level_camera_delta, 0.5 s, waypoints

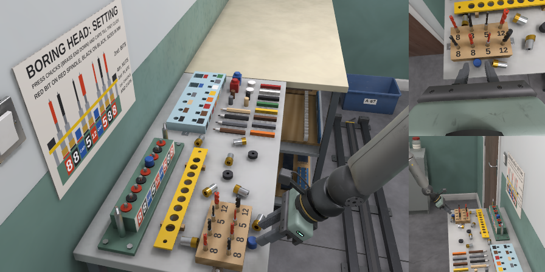R 121 642 519, -63 76 15, 22 0 97, 36. Base. Camera 1515, -1 59 81, 100 2 0

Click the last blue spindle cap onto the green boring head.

R484533505
